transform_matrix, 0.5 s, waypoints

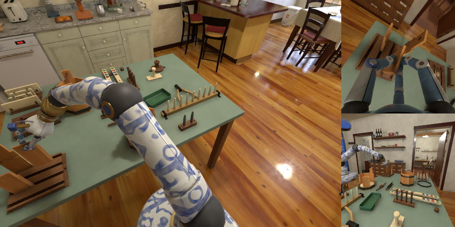R 568 441 202, -3 77 -64, 100 3 -1, 3, tips 0 -11 146, 5 7 144, -5 7 144. Base. Camera 11 113 730, 61 -33 -72, -47 -88 0
matrix: -0.007 1.000 -0.029 0.568 0.643 0.027 0.766 0.441 0.766 -0.013 -0.643 0.202; gripper: 0.003; thumb: 0.000 -0.011 0.146; index: 0.005 0.007 0.144; middle: -0.005 0.007 0.144
base: 0.000 0.000 0.000

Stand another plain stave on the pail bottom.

matrix: 0.001 1.000 -0.023 0.585 0.635 0.017 0.772 0.384 0.772 -0.015 -0.635 0.299; gripper: 0.029; thumb: 0.000 0.018 0.126; index: -0.022 -0.013 0.118; middle: 0.022 -0.012 0.118
